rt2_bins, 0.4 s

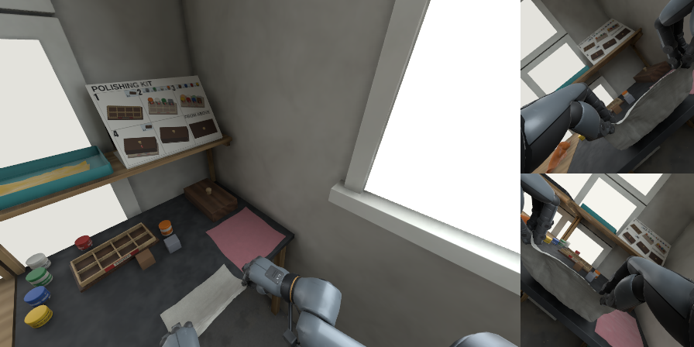R 428 -136 163, 48 28 -83, 72 41 56, 0, tips 15 39 124, 24 49 124, 6 50 126, -13 47 121. L 368 38 162, 55 10 -83, -82 -14 -56, 0, tips 14 -37 124, 24 -48 124, 6 -48 125, -13 -48 121. Base. Head -25 32. Camera 131 -38 721, 77 -36 -53, -42 -91 0

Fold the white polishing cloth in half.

0 138 131 114 120 144 128 255 128 128 128 128 128 128 128 128 128 128 128 128 138 133 113 126 145 128 255 128 128 128 128 128 128 128 128 128 128 128 128 128 128 128 128 128
